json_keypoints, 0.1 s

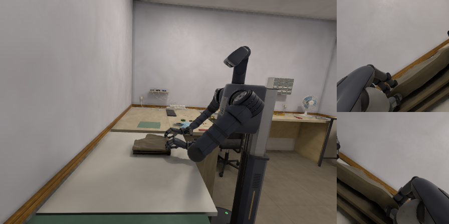R 468 -293 49, 67 33 -66, 62 24 75, 0, tips 21 46 121, 15 62 126, 3 57 125, -13 52 122, -27 53 109. L 439 -101 49, 73 -15 -66, -66 5 -75, 2, tips 22 -45 122, 26 -63 127, 4 -60 126, -13 -54 122, -28 -54 110. Base. Camera 389 968 532, 6 -98 -20, -100 -8 6
{"right": {"points": [387.0, -333.4, 128.8, 461.3, -295.8, 41.9, 473.7, -290.9, 56.8], "thumb": [20.8, 45.6, 121.3], "index": [15.1, 62.2, 126.4], "middle": [2.7, 57.4, 125.0], "ring": [-12.9, 52.0, 121.7], "little": [-27.4, 53.4, 108.9]}, "left": {"points": [351.5, -83.0, 129.0, 432.1, -100.7, 41.1, 446.8, -101.9, 57.7], "thumb": [22.4, -44.6, 121.6], "index": [26.0, -63.4, 126.8], "middle": [3.7, -60.0, 126.0], "ring": [-13.1, -54.0, 122.5], "little": [-27.7, -54.5, 109.5]}, "base": [0.0, 0.0, 0.000]}

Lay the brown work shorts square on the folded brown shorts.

{"right": {"points": [385.6, -333.4, 128.3, 459.1, -295.8, 40.7, 471.6, -290.9, 55.6], "thumb": [18.9, 68.6, 109.4], "index": [19.5, 38.2, 117.5], "middle": [4.7, 48.4, 121.0], "ring": [-12.8, 51.9, 121.6]}, "left": {"points": [352.1, -83.1, 129.2, 432.9, -100.8, 41.7, 446.3, -101.9, 56.6], "thumb": [19.4, -67.6, 109.6], "index": [20.0, -40.4, 117.8], "middle": [4.4, -48.2, 120.8], "ring": [-12.5, -52.6, 121.6], "little": [-27.7, -54.4, 109.5]}}
